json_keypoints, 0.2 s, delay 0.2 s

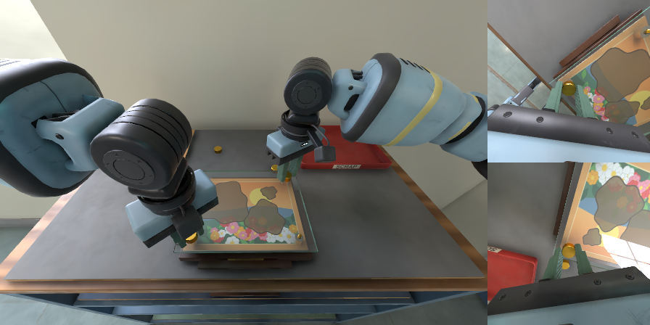R 507 -106 83, 1 -1 -100, -50 87 -1, 24. L 360 99 79, 0 2 -100, 63 -78 -1, 25. Base. Head 0 44. Camera 220 0 397, 72 0 -69, 0 -100 0
{"right": {"points": [506.5, -104.7, 202.5, 518.3, -125.3, 82.8, 496.3, -86.9, 82.2]}, "left": {"points": [360.1, 96.6, 199.3, 374.2, 81.1, 79.0, 345.9, 116.1, 79.6]}, "base": [0.0, 0.0, 0.000], "head": [-0.001, 0.768]}

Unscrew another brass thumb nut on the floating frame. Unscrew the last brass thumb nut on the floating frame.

{"right": {"points": [505.4, -104.4, 201.6, 521.3, -114.9, 81.8, 491.3, -97.4, 81.3]}, "left": {"points": [359.4, 96.3, 199.3, 376.4, 93.1, 79.3, 343.9, 105.6, 79.4]}, "base": [-0.2, 0.2, 0.000], "head": [-0.003, 0.768]}
